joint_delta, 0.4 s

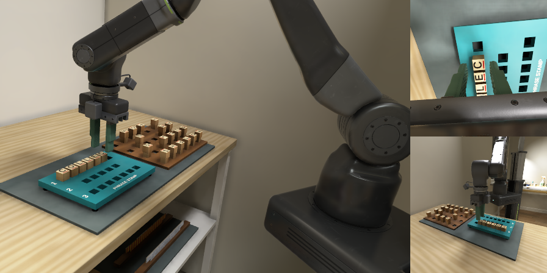R joints -48 53 73 0 54 -75, 495 385 75, 0 0 -100, -84 -55 -1, 33. Torso joints 470. Base. Camera -258 613 403, 77 -54 -34, -53 -84 13

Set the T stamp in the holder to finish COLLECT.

R559471530501500440500 B500500500
